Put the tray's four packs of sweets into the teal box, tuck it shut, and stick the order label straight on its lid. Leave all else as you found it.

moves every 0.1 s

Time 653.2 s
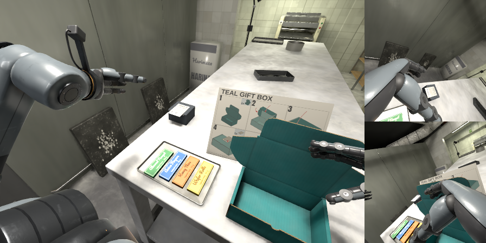C537 R573574301413539532527483595096t517487622i529606624m506607625r482607621e586617199 L462547363572531562569473433096t517513622i529394624m506393625r482393621e393588278 E541537

hold
R500498500 L500498500
R500492500e500492500 L500492500e500492500
R500485500e499484500 L500485500e500485499
R500478500e500479500 L500478500e500479500
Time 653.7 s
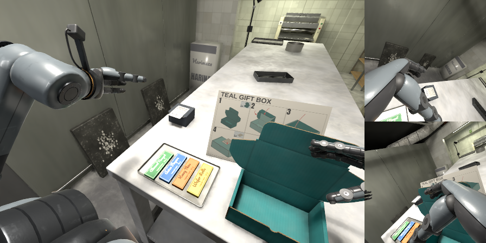C537 R573573301413539532527483595096t517487622i529606624m506607625r482607621e586617199 L462547363572531562569473433096t517513622i529394624m506393625r482393621e393588278 E541537

R500474499e502477501 L500474499e499476504
R500474499e503477501 L500474499e499476504
R500478500e501479500 L500478500e500478501
R500481501e499480500 L500480500e500480499
R500480500e499479500 L500480500e500479499
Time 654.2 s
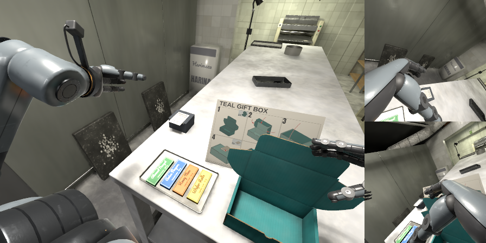C537 R573572301413539532527483595096t517487622i529606624m506607625r482607621e587618200 L462545362572531562569473433096t517513622i529394624m506393625r482393621e393588280 E541537

R500479500e500479500 L500479500e500479500
R500479499e500479500 L500479500e500479500
R500479500e500479500 L500479500e500480500
R500481500e499480499 L500481500e500481498
R500487500e497483498 L500487500e501485494
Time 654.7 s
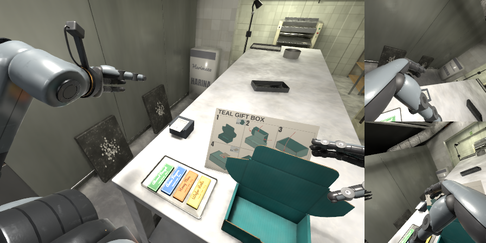C537 R573572301413539532527483595096t517487622i529606624m506607625r482607621e587618200 L462546363572531562569473433096t517513622i529394624m506393625r482393621e393588279 E541537

R500494500e497491498 L500494500e501492495
hold
hold
hold
hold
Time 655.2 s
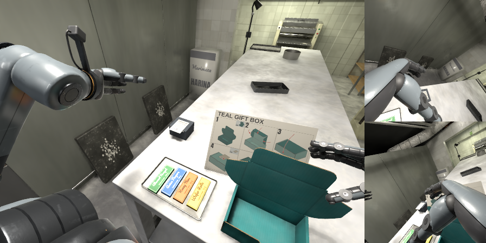C537 R573574301413539532527483595096t517487622i529606624m506607625r482607621e586617199 L462547363572531562569473433096t517513622i529394624m506393625r482393621e393588278 E541537

hold
B500500507
B500500520
L499499500 B500500536
L498500500 B500500550
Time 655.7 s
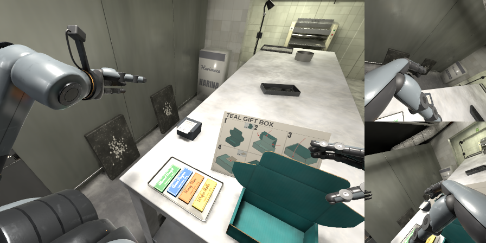C537 R573574301413538532527483595096t517487622i529606624m506607625r482607621e585617198 L462547363572531562569473433096t517513622i529394624m506393625r482393621e394588280 E541537

R497499501 L497500500 B500500561
L497500500 B500500568
B500500572
R500500500 B500500573
B500500571
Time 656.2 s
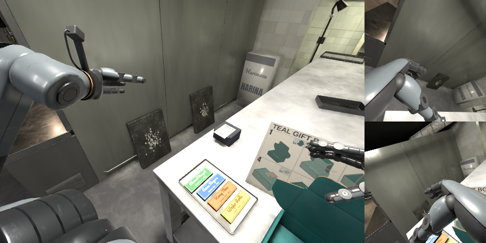C537 R573574301413539532527483595096t517487622i529606624m506607625r482607621e586617197 L461547363572531562569473433096t517513622i529394624m506393625r482393621e395588280 E541537

B500500566
B500500557
B500500545
R501500499 B500500531
L502499499 B500500515
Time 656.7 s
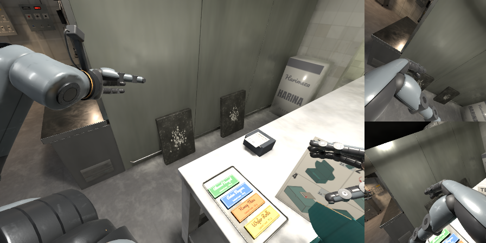C537 R573574301413539532527483595096t517487622i529606624m506607625r482607621e587617199 L462547362572531562569473433096t517513622i529394623m506393625r482393621e394588278 E541537

R503500498 L503499499 B496500503
L503500500 B485500498
B471500498
B458500499
B448500500
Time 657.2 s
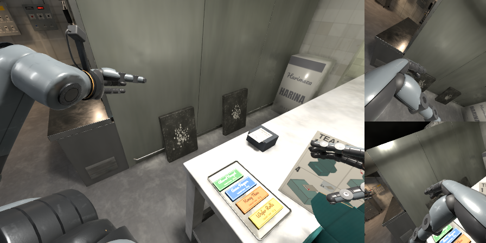C537 R573574301413538532527483595096t517487622i529606623m506607625r482607621e587617200 L462547363572531562569473433096t517513622i529394623m506393625r482393621e394588279 E541537

B442500500
B440500500
B443500499
B449500499
B460500499
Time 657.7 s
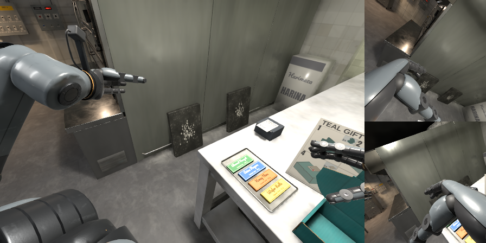C537 R573573301413539532527483595096t517487622i529606623m506607625r482607621e588617202 L462547363572531562569473433096t517513622i529394623m506393625r482393621e395588281 E541537

B472500500
B487500500
B497500493
B501500477
R504502503 L505501504 B501500458
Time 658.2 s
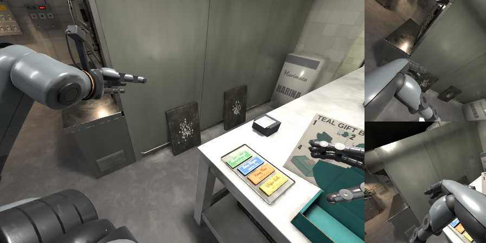C537 R573574301414539532527483595096t517487622i529606623m506607625r482607621e587617199 L462547363572531562569473433096t517513622i529394623m506393625r482393621e394588278 E541537

R502500498 L503499499 B500500443
B500500436
B500500437
B500500443
B500500455
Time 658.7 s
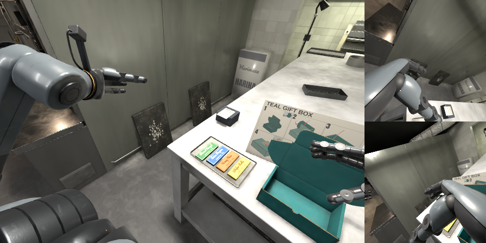C537 R573574301413538532527483595096t517487622i529606623m506607625r482607621e586617200 L462547363572531562569473433096t517513622i529394623m506393625r482393621e393588279 E541537

B500500472
L498500500
R497499500
hold
hold
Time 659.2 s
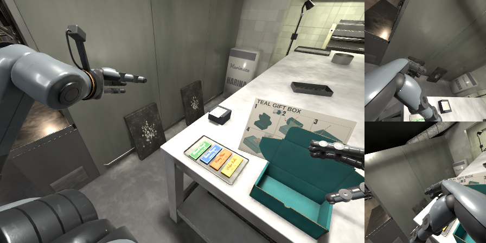C537 R573573301413539532527483595096t517487622i529606623m506607625r482607621e587617199 L462547363572531562569473433096t517513622i529394623m506393625r482393621e394588279 E541537

R501500500
hold
L500500500
hold
hold
